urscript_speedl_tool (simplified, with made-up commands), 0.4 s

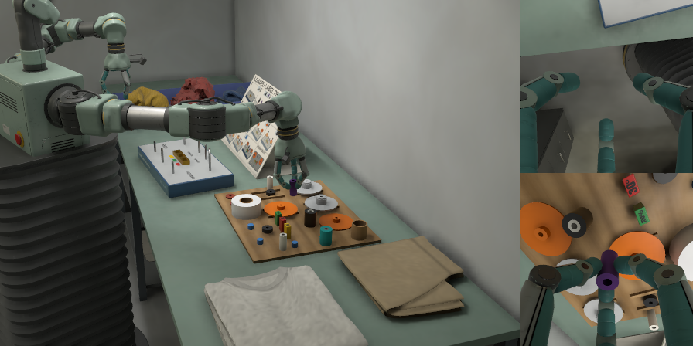R 101 737 1636, 12 99 1, -77 8 63, 16, tips 0 -14 146, 15 9 146, -15 9 146. L -504 607 2140, 0 100 0, 66 0 -75, 61, tips 0 39 146, 33 -19 147, -33 -19 147. Base. Camera 866, 0 40 92, 100 0 0

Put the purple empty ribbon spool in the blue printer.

right: speedl(in_tool([-0.086, 0.287, -0.055, -0.03, -0.02, -0.29]), a=5)
right: rq_move(253)
right: set_thumb([0.000, 0.000, 0.000])
right: set_index([0.000, 0.000, 0.000])
right: set_middle([0.000, 0.000, 0.000])
left: speedl(in_tool([0.001, -0.001, 0.000, 0.00, 0.00, 0.00]), a=5)
left: rq_move(145)
left: set_thumb([0.000, 0.000, 0.000])
left: set_index([0.000, 0.000, 0.000])
left: set_middle([0.000, 0.000, 0.000])
set_base([0.000, 0.000, 0.000])
